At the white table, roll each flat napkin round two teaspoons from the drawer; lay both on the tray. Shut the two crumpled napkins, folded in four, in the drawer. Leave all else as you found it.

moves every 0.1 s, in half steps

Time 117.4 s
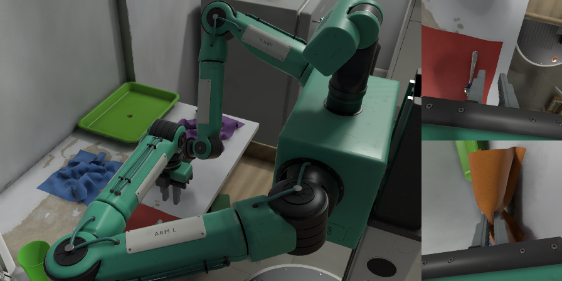C539 R461723515416540538536592484008e517624546 L483710449500600500591500458022e452660361

R519510493498500496500
R520512491497500493500
R524512489495500489500e509512520
R525512488494500487500e514516525
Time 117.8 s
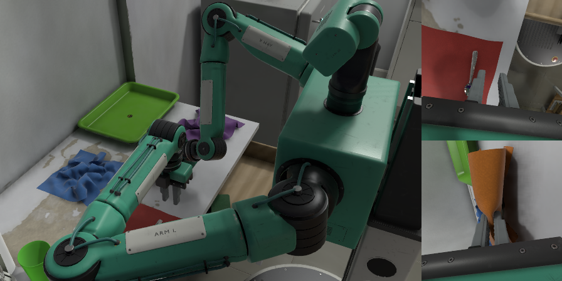C539 R465725513419545537541590482008e517626547 L483710449500600500591500458022e452660361

R524514491494500487500e514518526
R523512492494500487500e514514525
R522510490491500486500e514512526
R522510490490500483500e522516534
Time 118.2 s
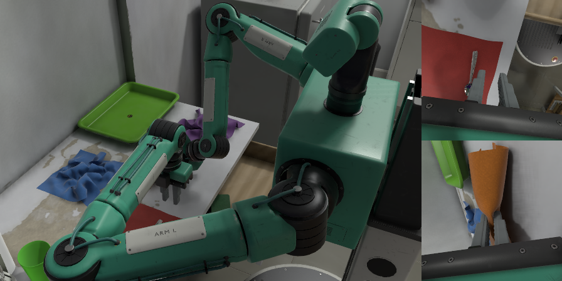C539 R470729511424555534550583477008e520629553 L483710449500600500591500458022e452660361

R520512491489500476500e528516542
R521512493487500473500e534518544
R519508493487500473500e533514542
R516508492487500473500e532520540
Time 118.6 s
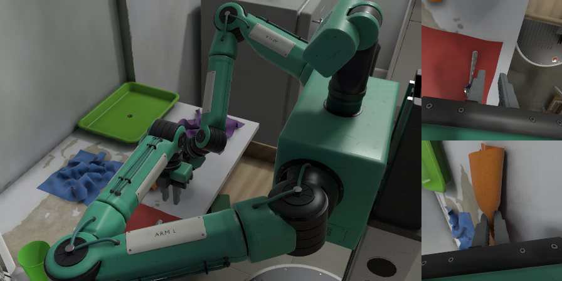C539 R473731509437572529565570471008e526632561 L483710449500600500591500458022e452661361

R513506494486500474500e530518537
R512508497485500472500e528516531
R510508498485500467500e520502519
R509508496485498467500e513490509
